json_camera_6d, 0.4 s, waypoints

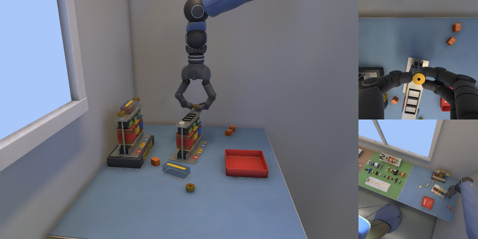R 65 -42 1099, 1 94 33, 98 5 -20, 18, tips 0 -22 159, 15 18 160, -15 19 160. Base. Camera 1322, -1 -94 -34
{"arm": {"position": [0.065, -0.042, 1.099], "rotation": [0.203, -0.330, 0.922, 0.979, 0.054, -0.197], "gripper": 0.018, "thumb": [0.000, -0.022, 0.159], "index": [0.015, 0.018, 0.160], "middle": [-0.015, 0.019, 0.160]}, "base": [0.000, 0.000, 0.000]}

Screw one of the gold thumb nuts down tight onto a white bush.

{"arm": {"position": [0.064, -0.042, 1.099], "rotation": [0.238, -0.327, 0.915, 0.971, 0.064, -0.230], "gripper": 0.000, "thumb": [0.000, -0.001, 0.147], "index": [0.015, 0.002, 0.151], "middle": [-0.015, 0.001, 0.151]}, "base": [0.000, 0.000, 0.000]}
